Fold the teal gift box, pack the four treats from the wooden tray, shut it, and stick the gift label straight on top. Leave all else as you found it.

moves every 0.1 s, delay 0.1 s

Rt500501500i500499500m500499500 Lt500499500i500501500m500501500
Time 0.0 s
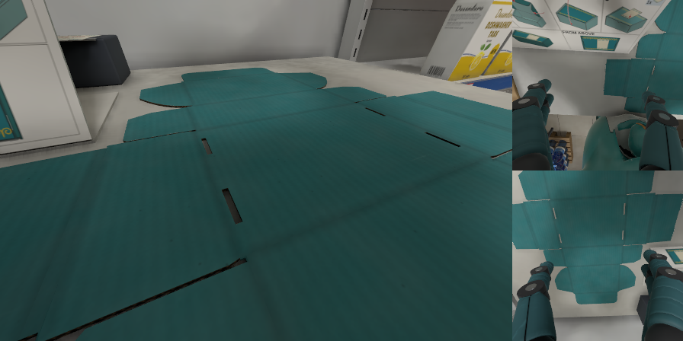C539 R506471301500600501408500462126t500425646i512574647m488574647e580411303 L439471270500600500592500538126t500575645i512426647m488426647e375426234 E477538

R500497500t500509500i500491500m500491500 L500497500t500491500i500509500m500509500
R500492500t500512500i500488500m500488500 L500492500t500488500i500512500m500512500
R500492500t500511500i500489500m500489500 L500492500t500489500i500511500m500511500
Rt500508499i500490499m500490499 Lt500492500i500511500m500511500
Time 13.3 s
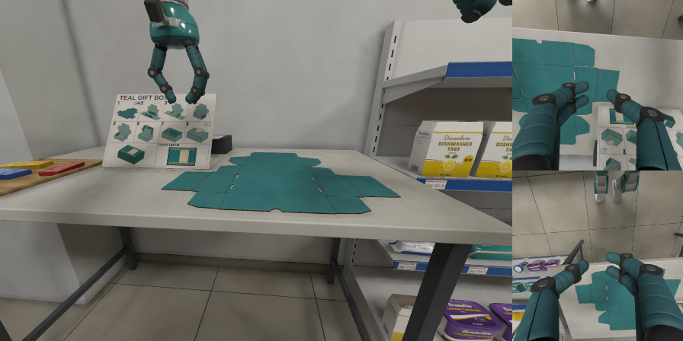C518 R540479285499600502401499512024t500479645i512520647m488520647e600412240 L460490354500600500400500507024t500522645i512480647m488480647e413442296 E505518

R513492509504506501500e506497488
R516489510505507502500e509499486
R519488512506508502500e511500485
R523487513506509503500e512502484
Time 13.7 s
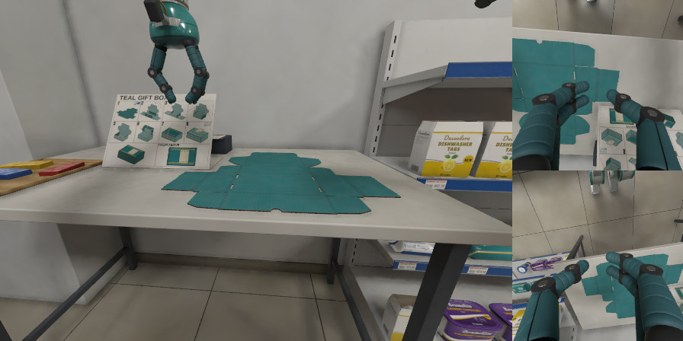C518 R547474290497599510403495522024t500479645i512520647m488520647e604411234 L460491354500600500400500507024t500522645i512480647m488480647e413442296 E505518

R526485513506510504500e514503482
R530485513507512504500e516505480
R532485513508512505500e516507479
R534485513507512506500e518510479
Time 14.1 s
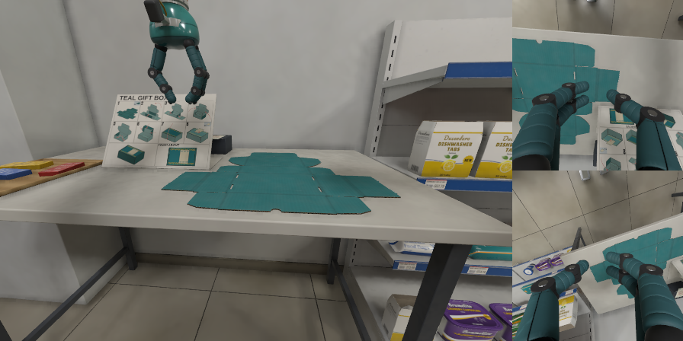C518 R560468296492598521408485537024t500479645i512520647m488520647e611414226 L460491354500600500400500507024t500522645i512480647m488480647e413442296 E505518

R536485512507513507500e519513480
R538487511507513508500e520515480
R539491511507513509500e520519482
R537494511506512510500e520522485
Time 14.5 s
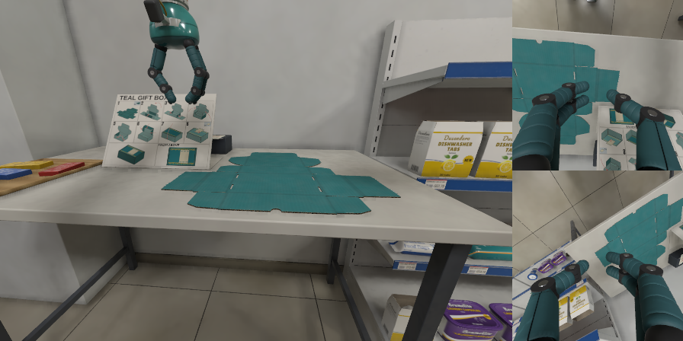C518 R576462301485593533420469551024t500479645i512520647m488520647e620421217 L460490354500600500400500507024t500522645i512480647m488480647e413442296 E505518

R536498511505512511500e520525488
R534501511505511511500e519527491 L500499500
R530507512504509511500e518530496
R524511515503508512500e516532502
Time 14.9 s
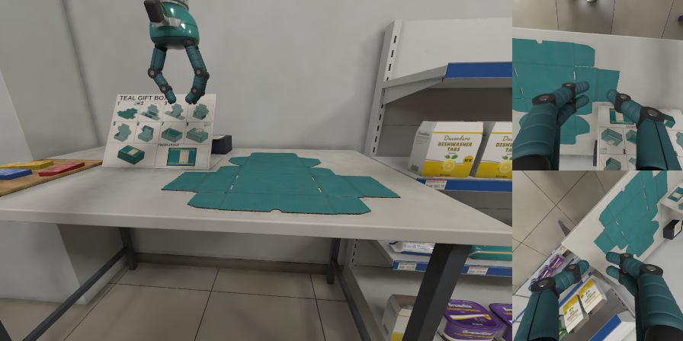C518 R591463306475587542436453560024t500479645i512520647m488520647e628433214 L460491354500600500400500507024t500522645i512480647m488480647e413442296 E505518

R519515517502507512500
R513519519501505512500e512533512
R509522520500502510500e510532517 Le500496499
R504523521498498507500e506530525
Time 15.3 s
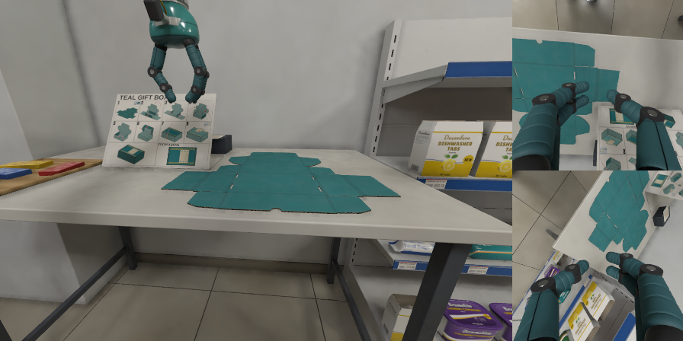C518 R596471314463581545449441563024t500479645i512520647m488520647e634448219 L460490354500600500400500507024t500522645i512480647m488480647e413442296 E505518

R500526522497495505500e503529528
R494529523497492504500e499526532
R489528523496490501500e495519534
R483528523496488499500e491517540
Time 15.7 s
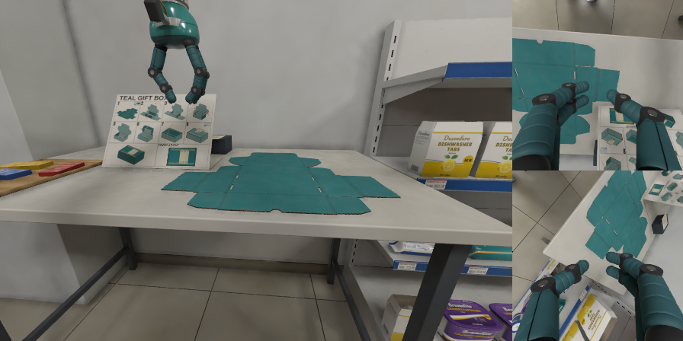C518 R593484324454581535445442561024t500479645i512520647m488520647e633459233 L460491354500600500400500507024t500522645i512480647m488480647e413442296 E505518

R478522523496487498500e488512538
R474523521496486496500e484507541
R472518520497486494500e482501538
R470515518497486493500e479497538
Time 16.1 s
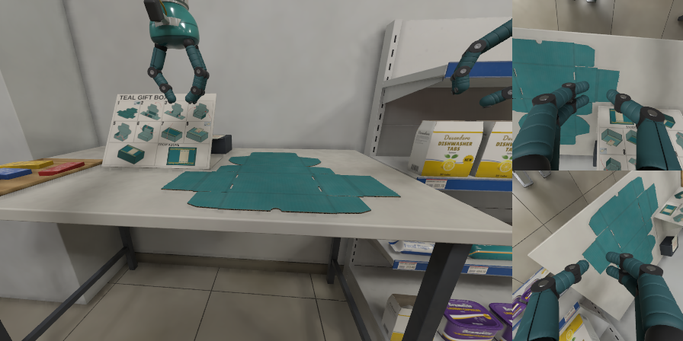C518 R582493333452586520430449550024t500479645i512520647m488520647e627462250 L460490354500600500400500507024t500522645i512480647m488480647e413441296 E505518

R470513516496486492500e477495535
R472507514497486491500e475490534
R474506513498487489500e474488531
R476503512499488488500e474485527
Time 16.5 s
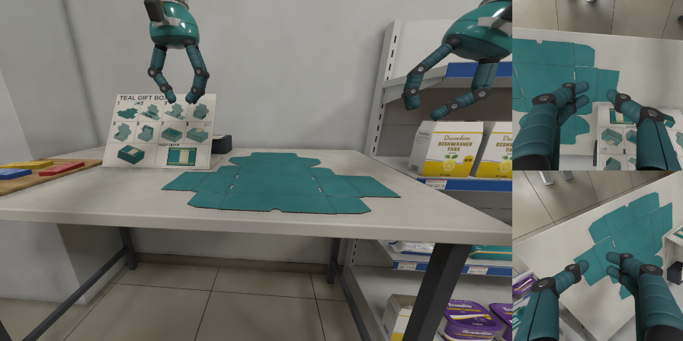C518 R570497339462592506414463536024t500479645i512520647m488520647e616459265 L460490354500600500400500507024t500522645i512480647m488480647e413442296 E505518

R479499510499488489500e474483524
R482497509499489489500e475484520
R484495508500491489500e476483517
R487494507500492489500e477483514
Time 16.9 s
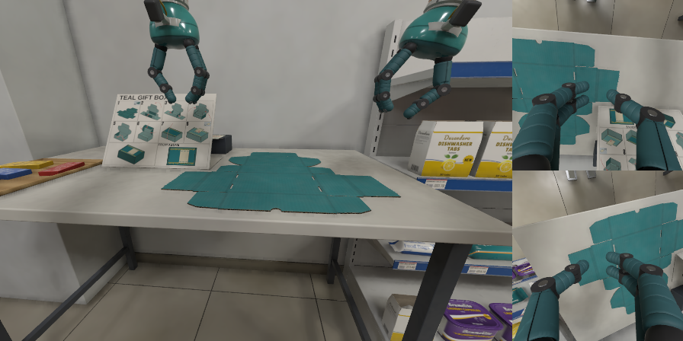C518 R562496343478598500405479521024t500479645i512520647m488520647e605452275 L460490354500600500400500507024t500522645i512480647m488480647e413441296 E505518

R490492506501493489500e479484512
R492493505501493490500e481485510
R493492505501495492500e483486508
R495492504500496493500e486489504
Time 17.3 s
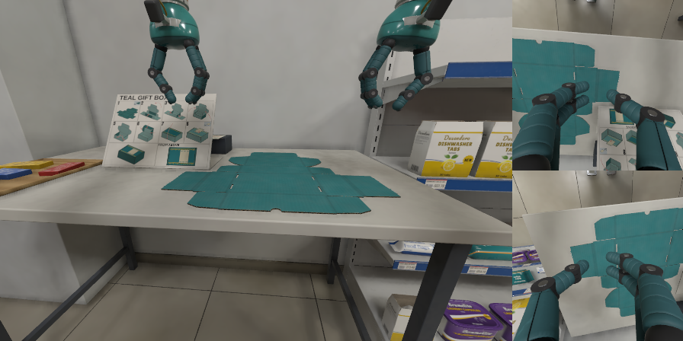C518 R559493345493600500401493511024t500479645i512520647m488520647e596445279 L460490354500600500400500507024t500522645i512480647m488480647e413442296 E505518

R497493503500497494500e488491504
R497495502501498496500e493494502
R498497501501498497500e496496501
hold
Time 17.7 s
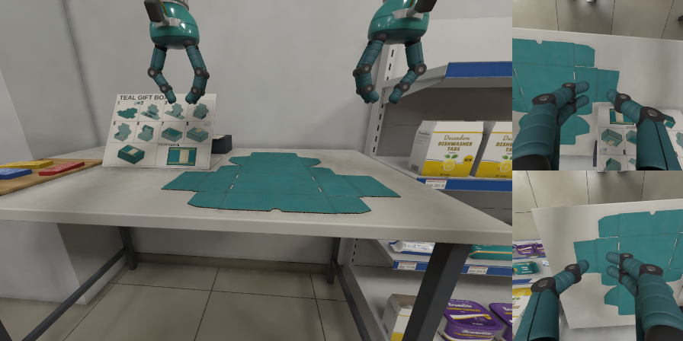C518 R558490346500600500400500507024t500479645i512520647m488520647e592442280 L460490354500600500400500507024t500522645i512480647m488480647e413441296 E505518

hold
R501524515502500500500t500497500i500504500m500504500 L501523514502500500500t500503500i500496500m500496500
R503546529505500500500t500488500i500512500m500512500 L502546528505500500500t500512500i500488500m500488500
R503557534506500500500t500483500i500517500m500517500 L502557534506500500500t500517500i500483500m500483500
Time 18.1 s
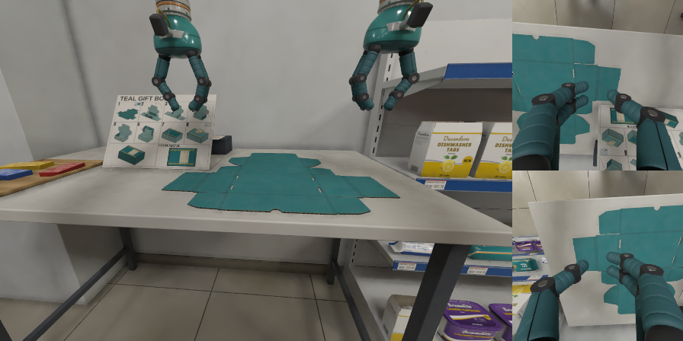C518 R558500353500600503400500507031t500475645i512524647m488524647e590448283 L461501360500600503400500507032t500525645i512476647m488476647e415447299 E505518

R503554534507500500500e486527512 L502553534507500499500e514525510
R503554532507500499500t500492500i500509500m500509500 L502551531507500499500
R503551530507500499500 L501549529507500500500
R502547522505500500500 L501545521505500500500
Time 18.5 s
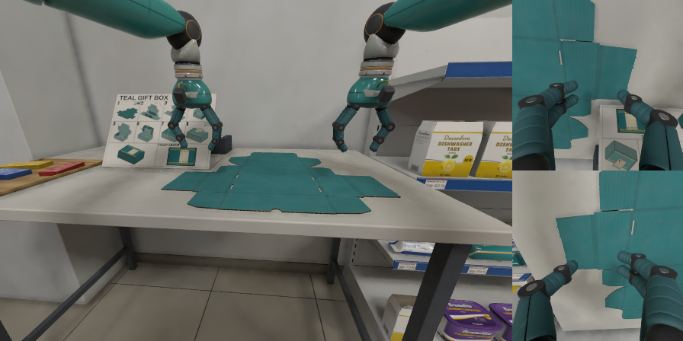C518 R559524367501599512400500507058t500462645i512537647m488537647e583461288 L462523374501599513400500507058t500539645i512463647m488463647e423460302 E505518

R501539513503500500500 L501538513503500500500
R501531506 L500531506
R501526501 L500526501
R500519500 L500519500
